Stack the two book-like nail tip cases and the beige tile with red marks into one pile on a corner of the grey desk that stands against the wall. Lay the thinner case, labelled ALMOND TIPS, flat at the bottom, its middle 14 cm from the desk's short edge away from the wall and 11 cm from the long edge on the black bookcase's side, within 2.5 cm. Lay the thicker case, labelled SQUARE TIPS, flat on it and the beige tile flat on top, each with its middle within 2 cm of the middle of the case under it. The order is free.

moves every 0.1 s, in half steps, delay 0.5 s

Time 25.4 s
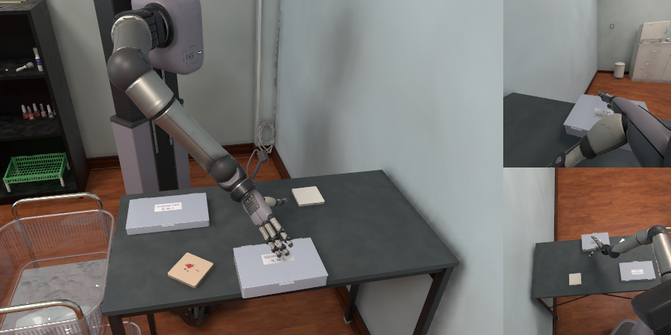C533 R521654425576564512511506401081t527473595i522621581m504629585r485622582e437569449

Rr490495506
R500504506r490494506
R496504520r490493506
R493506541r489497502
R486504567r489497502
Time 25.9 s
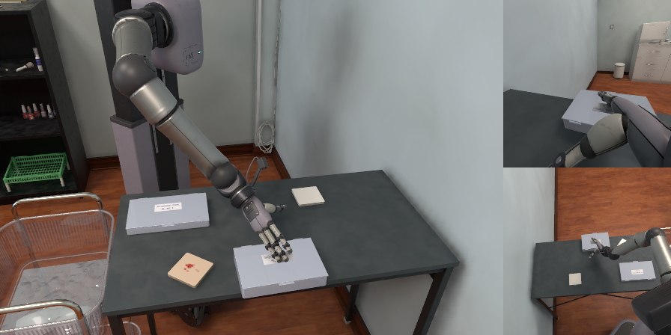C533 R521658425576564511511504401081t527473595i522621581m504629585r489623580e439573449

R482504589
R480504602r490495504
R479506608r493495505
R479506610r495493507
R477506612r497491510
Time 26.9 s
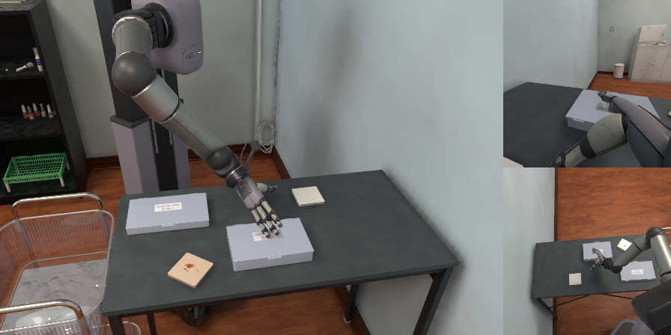C533 R516657450576565510511503401081t527473595i522621581m504629585r483624578e440572450

R477504612r490497502
R477504612r489500499e538548526
R479504610r489501497
R479504605r489501498
R482504595r490498501
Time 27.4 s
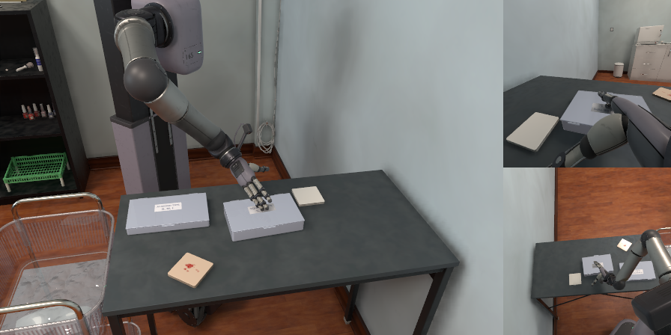C533 R511657473576565510511503401081t527473595i522621581m504629585r489619585e446577452

R484504577r492494506
R490502556r496489512
R495492534r498489512
R496478517r500489512
R499460508r501489511
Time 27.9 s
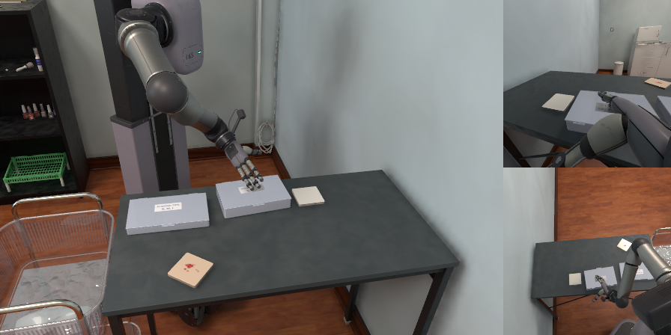C533 R507657494576565511511504401081t527473595i522621581m504629585r483625578e454585457

R500448503r503493507
R501458502r503503498
Rr501507493
Rr500507492
Rr500504495
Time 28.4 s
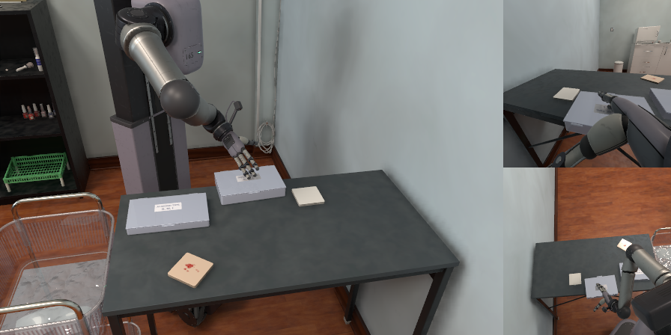C533 R504656505576565511511504401081t527473595i522621581m504629585r483619585e459590462

Rr500503497
hold
hold
hold
R500500500
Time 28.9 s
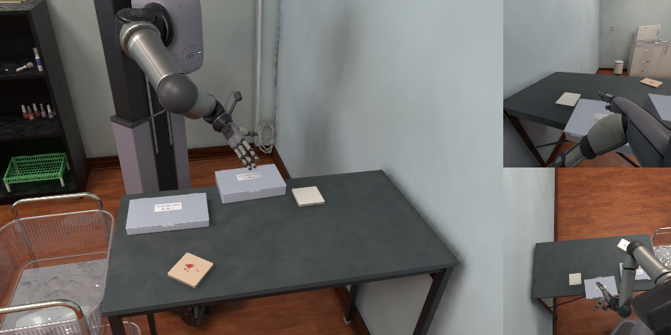C533 R504649505576564512511506401081t527473595i522621581m504629585r485619585e458586460

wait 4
R500490503e497494500
R500472503e497476500
R500456503e497458500
R500448503e500448500
R501450502e500450500
R501462502e500462500
hold
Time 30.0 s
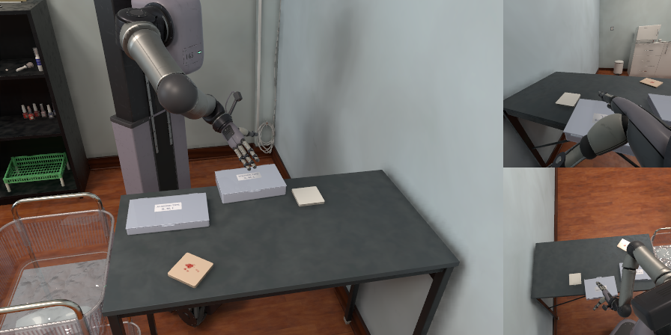C533 R504648505576564512511506401081t527473595i522621581m504629585r485622582e458585460

hold
R498498501
hold
hold
hold
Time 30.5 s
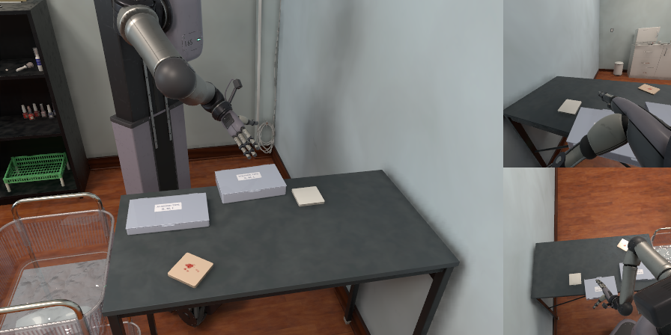C533 R504638505576564512511506401081t527473595i522621581m504629585r485622582e458576460

R500498503504504499500t486521509i498485514m500474517r504471519
R497498503510510497500t486528510i495456525m500449520r504456520
R494500502518518493500t489525508
R493500504522524489500t496516503
R491500505526528488500i500485501m500489500r500493501
R491500505528530486500t500505499i500495500r500494501
